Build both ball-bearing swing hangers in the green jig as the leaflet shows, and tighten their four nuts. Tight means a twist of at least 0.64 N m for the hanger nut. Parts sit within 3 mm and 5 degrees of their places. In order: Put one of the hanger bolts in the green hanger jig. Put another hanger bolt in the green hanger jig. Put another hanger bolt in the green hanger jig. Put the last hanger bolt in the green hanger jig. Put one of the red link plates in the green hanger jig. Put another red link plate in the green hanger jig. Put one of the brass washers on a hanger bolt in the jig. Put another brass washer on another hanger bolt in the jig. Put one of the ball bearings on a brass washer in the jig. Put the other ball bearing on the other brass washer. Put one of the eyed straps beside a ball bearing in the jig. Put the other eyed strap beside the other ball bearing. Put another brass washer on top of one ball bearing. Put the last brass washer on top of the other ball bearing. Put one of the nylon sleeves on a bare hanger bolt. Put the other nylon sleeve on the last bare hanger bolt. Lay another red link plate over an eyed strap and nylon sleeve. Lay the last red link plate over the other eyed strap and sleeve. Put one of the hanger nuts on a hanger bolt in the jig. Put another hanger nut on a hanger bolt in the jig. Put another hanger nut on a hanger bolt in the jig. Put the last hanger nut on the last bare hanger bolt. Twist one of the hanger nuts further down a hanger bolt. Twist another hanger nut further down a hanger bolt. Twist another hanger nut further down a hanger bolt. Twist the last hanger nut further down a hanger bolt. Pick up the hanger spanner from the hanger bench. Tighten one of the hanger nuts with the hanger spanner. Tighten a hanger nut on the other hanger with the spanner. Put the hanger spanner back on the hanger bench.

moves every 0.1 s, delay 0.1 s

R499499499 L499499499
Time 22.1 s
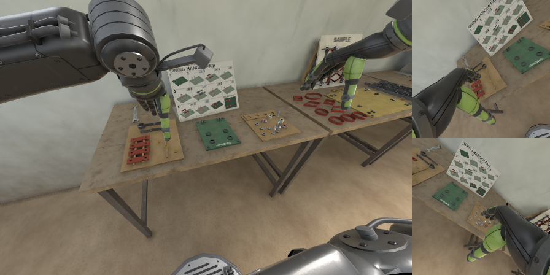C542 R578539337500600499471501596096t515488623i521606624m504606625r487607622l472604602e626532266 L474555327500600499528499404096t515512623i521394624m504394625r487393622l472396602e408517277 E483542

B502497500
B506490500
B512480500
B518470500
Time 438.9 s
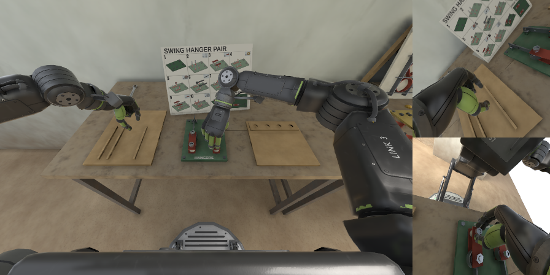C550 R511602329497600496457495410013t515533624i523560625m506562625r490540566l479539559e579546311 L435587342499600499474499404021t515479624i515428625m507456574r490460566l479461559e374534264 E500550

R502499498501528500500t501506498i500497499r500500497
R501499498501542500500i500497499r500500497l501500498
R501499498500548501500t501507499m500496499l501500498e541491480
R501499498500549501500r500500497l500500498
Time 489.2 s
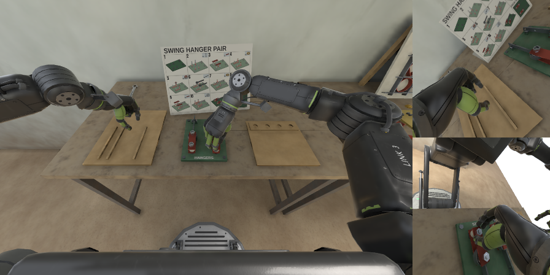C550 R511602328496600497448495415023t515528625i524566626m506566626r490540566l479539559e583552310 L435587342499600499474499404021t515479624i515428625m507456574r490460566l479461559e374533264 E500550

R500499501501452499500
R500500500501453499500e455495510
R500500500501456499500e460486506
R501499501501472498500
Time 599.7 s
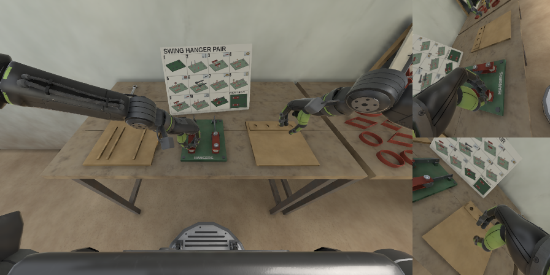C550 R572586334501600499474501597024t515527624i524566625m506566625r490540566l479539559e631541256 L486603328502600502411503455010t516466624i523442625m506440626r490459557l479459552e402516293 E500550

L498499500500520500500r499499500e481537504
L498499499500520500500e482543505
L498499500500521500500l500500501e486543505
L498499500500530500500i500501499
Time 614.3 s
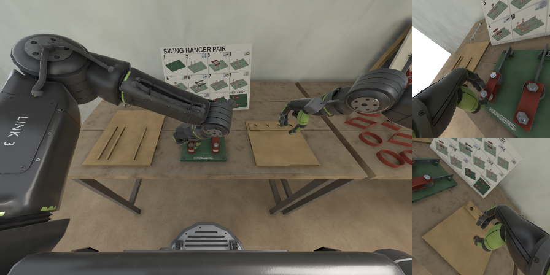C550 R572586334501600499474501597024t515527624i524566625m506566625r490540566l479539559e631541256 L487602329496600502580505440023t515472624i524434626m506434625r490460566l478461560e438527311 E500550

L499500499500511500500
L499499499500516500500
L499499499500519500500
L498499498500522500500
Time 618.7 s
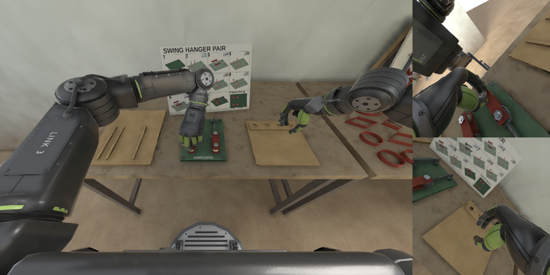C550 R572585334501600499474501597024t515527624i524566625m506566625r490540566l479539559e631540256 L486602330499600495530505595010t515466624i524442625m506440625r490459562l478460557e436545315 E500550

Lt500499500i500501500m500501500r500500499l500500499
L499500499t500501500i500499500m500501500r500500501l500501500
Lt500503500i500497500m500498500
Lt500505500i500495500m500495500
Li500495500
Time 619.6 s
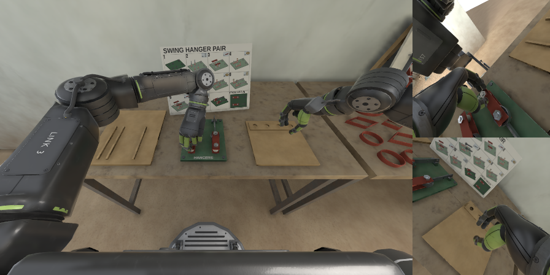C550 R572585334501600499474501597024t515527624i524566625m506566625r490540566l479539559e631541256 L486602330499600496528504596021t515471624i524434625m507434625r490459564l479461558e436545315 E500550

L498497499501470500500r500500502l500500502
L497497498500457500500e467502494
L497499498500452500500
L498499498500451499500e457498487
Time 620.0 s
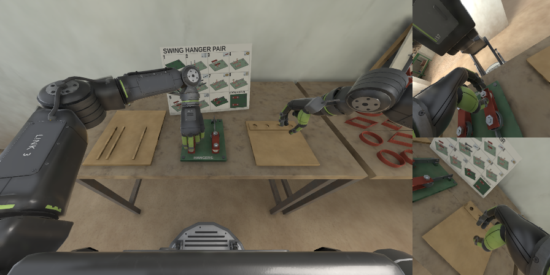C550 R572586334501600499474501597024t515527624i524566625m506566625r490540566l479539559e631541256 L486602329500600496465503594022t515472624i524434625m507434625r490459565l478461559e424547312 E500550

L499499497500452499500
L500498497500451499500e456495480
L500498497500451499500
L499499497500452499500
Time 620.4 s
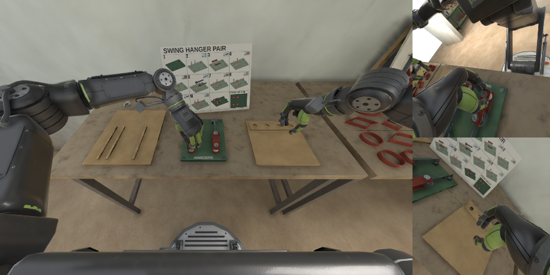C550 R572585334501600499474501597024t515527624i524566625m506566625r490540566l479539559e631541256 L486602329502600498411503546022t515472624i524434625m507434625r490459566l478461559e405544304 E500550

L499500498501452499500e468484476
L500499498501456499500
L501498498500463499500e487473484
L501499498500467500500e499464489
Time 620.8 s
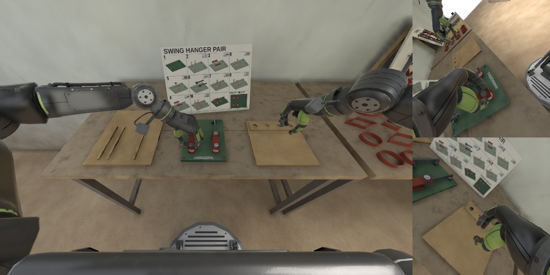C550 R572586334501600499474501597024t515527624i524566625m506566625r490540566l479539559e632541256 L486602329503600500401503486022t515472624i524434625m507434625r490459566l478461559e396535296 E500550

L501499498501470500500
L500499498501474499500e513462494
L500499498500477500500e510475497
L499499498499478500500e502497500
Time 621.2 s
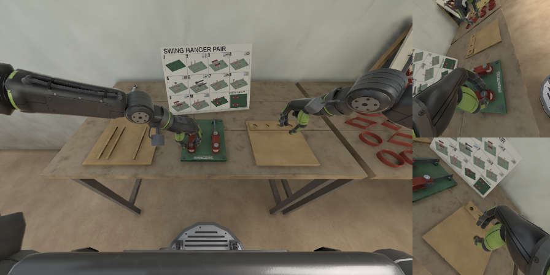C550 R572586334501600499474501597024t515527624i524566625m506566625r490540566l479539559e631541256 L486602329502600502411503454022t515472624i524434625m507434625r490459566l478461559e399521293 E500550

L499500499500477500500e494516503
L499500500500470500500e494531508
L500498500501462500500
L501498500501456499500
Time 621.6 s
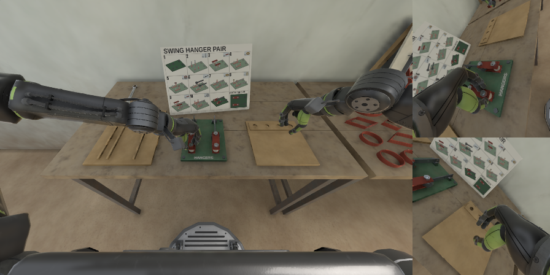C550 R572586334501600499474501597024t515527624i524566625m506566625r490540566l479539559e632541256 L487602328501600502440503420022t515472624i524434625m507434625r490459566l478461559e399529296 E500550

L502498500501453499500
L502499500500452500500
L501499500500452501500e551497525
L500500500500452501500e554491520
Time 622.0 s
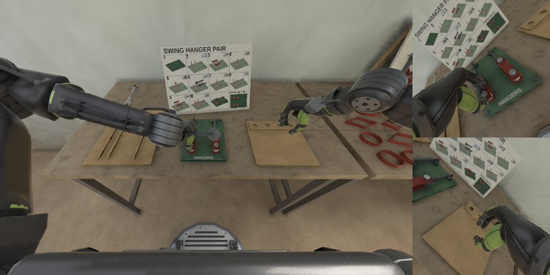C550 R572586334501600499474501597024t515527624i524566625m506566625r490540566l479539559e631541256 L487602329500600504515504401022t515472624i524434625m507434625r490459566l478461559e415530306 E500550

L500499500500451501500
L500499500500451501500e550494511
L500500500499452501500e544494507
L499499500500466501500
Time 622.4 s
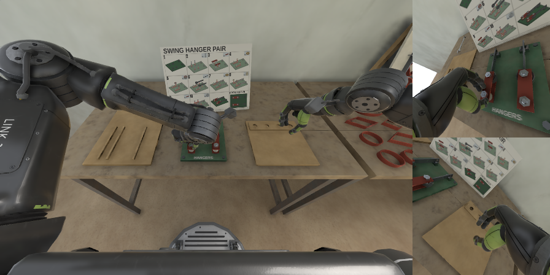C550 R572586334501600499474501597024t515527624i524566625m506566625r490540566l479539559e631541256 L487602329497600503571504430022t515472624i524434625m507434625r490459566l478461559e435528311 E500550

L499499498
hold
L499499499500500500500
hold
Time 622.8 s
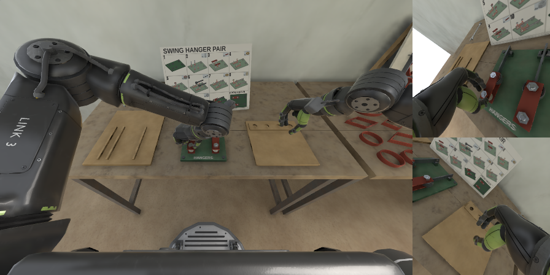C550 R572586334501600499474501597024t515527624i524566625m506566625r490540566l479539559e631540256 L487602329496600503579505439022t515472624i524434625m507434625r490459566l478461559e438528312 E500550

hold
L499499499500504500500
L499499499500509500500
L499499499500514500500
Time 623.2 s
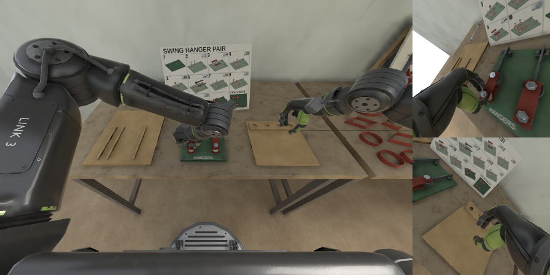C550 R572586334501600499474501597024t515527624i524566625m506566625r490540566l479539559e631541256 L487602329496600503575505434022t515472624i524434625m507434625r490459566l478461559e437528311 E500550

L499499498500519499500
L498499498500521500500e485494496
L498500499500520500500
L499500499500516500500
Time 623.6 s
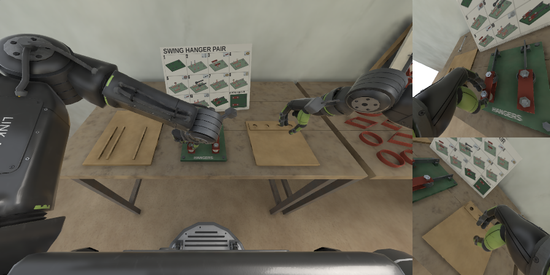C550 R572586334501600499474501597024t515527624i524566625m506566625r490540566l479539559e631541256 L487602329497600503553504415022t515472624i524434625m507434625r490459566l478461559e431526310 E500550

L499501498500511500500t500499500i500501500m500502500
L499501498500506500500t500496500i500504500m500505500
L499500499
Li500504500m500504500
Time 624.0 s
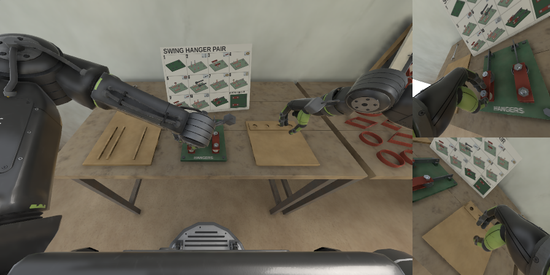C550 R572586334501600499474501597024t515527624i524566625m506566625r490540566l479539559e631541256 L487603329497600503544504410016t515469624i524437625m507437625r490459566l478461559e428526310 E500550

Lt500501500i500499500m500501499
Lt501498500i500501500m500502499r500500499l501500499
Lt501499500r500500497l501500498
L499499499500514500500t501497500l501500497
L499499499500533500500m500503500r500500497e469494489
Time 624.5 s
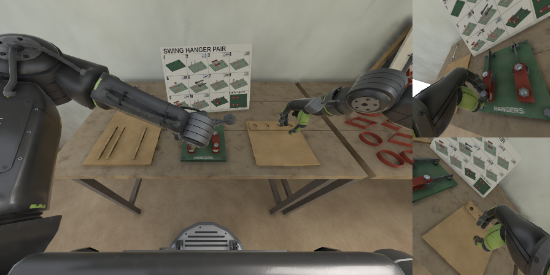C550 R572586334501600499474501597024t515527624i524566625m506566625r490540566l479539559e631541256 L487603329497600503536504407014t515468624i524438625m507439625r490459563l479461557e426526309 E500550

L498499498500544499500i500501500r500499498l500499498
L498499497500546499500t499497499r500499498e452501480
L498500498500547500500t499497499i500502500m500503499
L498500498500547500500t499496499m500504499l500500499e459501476
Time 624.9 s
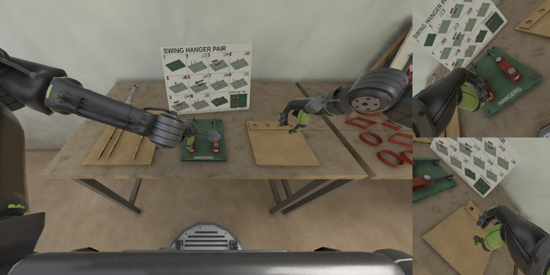C550 R572586334501600499474501597024t515527624i524566625m506566625r490540566l479539559e632541256 L487603329500600503461503408012t516467624i524439625m507439626r490459561l479460555e407526301 E500550

L498499499500543499500t499496499i499503499r500500499
L499499498500537499500t499495499m499505498r500500498l500499498
L499500498499533500500e497483490
L499499499499528500500r499499498e505475493
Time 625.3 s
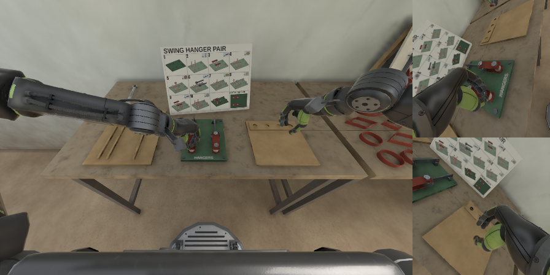C550 R572586334501600499474501597024t515527624i524566625m506566625r490540566l479539559e632541256 L487603328502600502422502438011t516466624i523440625m506440625r490459559l479459554e400522294 E500550

L499499500500523499500l500500499
L499499500501520499500t499496499i500501500m501504499r500499498e492512500
L498499500501520500500t499497499m501503499r500500499e484532503
L497500500500523500500r500500501l501500501e484543505
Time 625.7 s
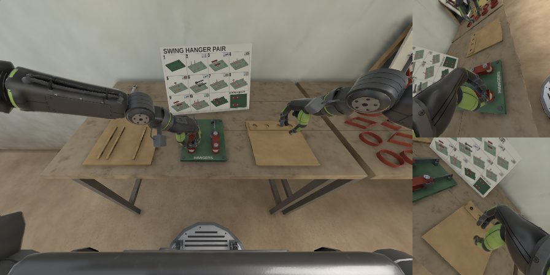C550 R572586334501600499474501597024t515527624i524566625m506566625r490540566l479539559e631541256 L486603329503600502406503465011t516467624i523440625m506440626r490458558l478459553e397525294 E500550

L497500499500529500500t498497499e490547507
L498499499500534500500
L498499500500540500500t498496499
L499499500500544500500t499495499m499505498
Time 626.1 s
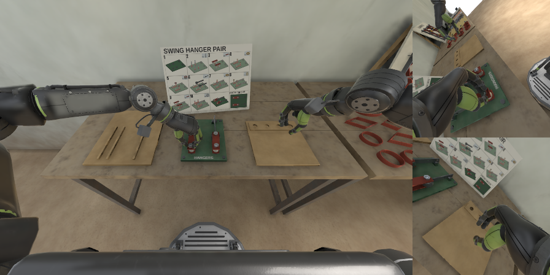C550 R572586334501600499474501597024t515527624i524566625m506566625r490540566l479539559e631541256 L486602329503600500401503514011t514466624i524439625m507440626r490458559l479459554e397542298 E500550

L499500500500547500500i500502499r500500499l500500499e529516522
L499500500500547500500t501496499i500503499
L499500500500548500500t501497499m500502499e542505523
L499500500500547500500
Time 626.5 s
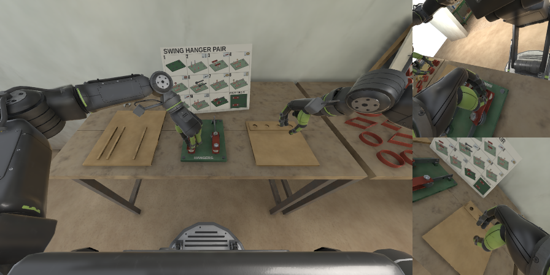C550 R572586334501600499474501597024t515527624i524566625m506566625r490540566l479539559e631541256 L486602329503600497434504575010t515466624i524439625m506442625r490458558l478459553e412547307 E500550

L499500500500547501500t500498499i499502499
L499500500500547501500t499497499e546498515
L499500501501546501500t499496498i499502499
L499499501501547500500t499495499e538491507
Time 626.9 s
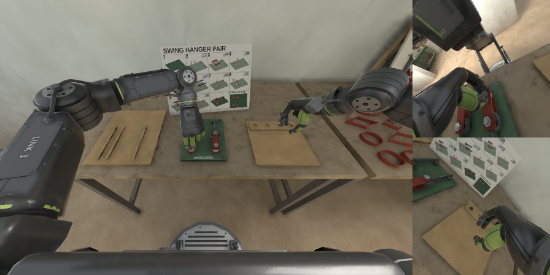C550 R572586334501600499474501597024t515527624i524566625m506566625r490540566l479539559e631541256 L486602329500600496499504600010t515466623i523439625m506442625r490458558l478459553e430547314 E500550

L499500500500535500500t500497500i500502500e529488504
L499499500500515501500t500497499
Lt500498499
Lt500497499i499503499
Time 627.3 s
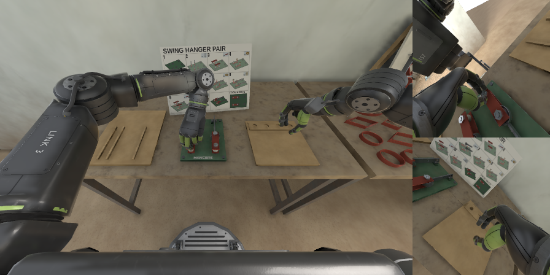C550 R572586334501600499474501597024t515527624i524566625m506566625r490540566l479539559e631540256 L486602330499600495530505595009t515465623i524439625m506441625r490458558l478459553e437544315 E500550

Lt500496499i499504499m500503499
L499500499501500500500r500500499
Li500503499
Lt500498500i500501500m500501500
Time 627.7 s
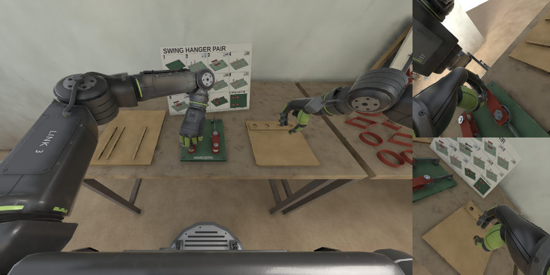C550 R572586334501600499474501597024t515527624i524566625m506566625r490540566l479539559e631541256 L486602330499600496530504595009t515465624i524440625m506442625r490458558l478459553e437544315 E500550

Lt500501500i500499500m500499500r500500501
Lt500503500i500497500m500497500
Lt500504500i500496500m500495500
hold
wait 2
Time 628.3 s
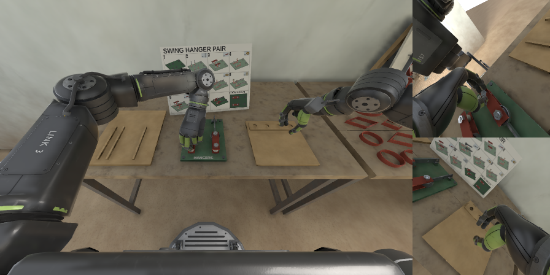C550 R572586334501600499474501597024t515527624i524566625m506566625r490540566l479539559e631541256 L486602330499600496530504595017t514469624i524436625m506437625r490458559l478459553e437544314 E500550

hold
L499498499500487500500
L498497499500468500500e479500497
L497497499500456500500t500501500i500499500m500498500r500500502l500501502
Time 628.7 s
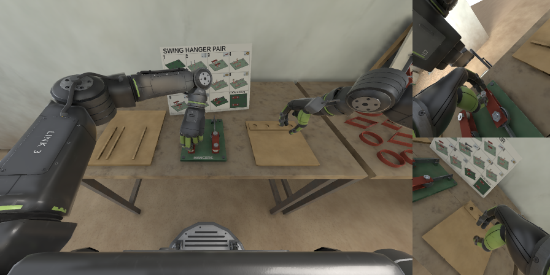C550 R572586334501600499474501597024t515527624i524566625m506566625r490540566l479539559e631541256 L486602330499600496499504600017t515469624i524436625m506437625r490458559l478459553e432544314 E500550

L497498498500452499500t500502500r500500503l500501504e459498490
L498499497500451499500t500503501r500499504
L499499497500452500500r500500502l500500503
L500499497500452500500m501499500r500500502e457495480
